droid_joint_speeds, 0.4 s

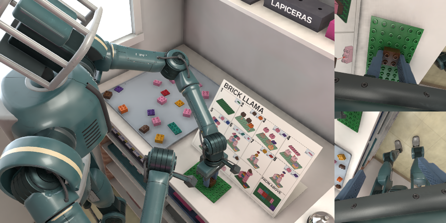R joints 50 38 -59 132 -106 97 -95, 297 -77 215, -6 26 -96, -5 -96 -26, 110. L joints 72 19 -107 77 -103 65 19, 469 79 27, 0 1 -100, -71 -70 -1, 30. Torso joints 491. Base. Camera 347 -661 1120, -3 70 -71, 100 3 -1

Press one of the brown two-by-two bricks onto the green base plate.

[0.00, 0.00, 0.00, 0.02, 0.00, 0.00, 0.02, 0.00, 0.05, 0.03, 0.01, 0.09, 0.00, 0.04, 0.04, 0.60, -0.001, 0.000, 0.000, 0.000]
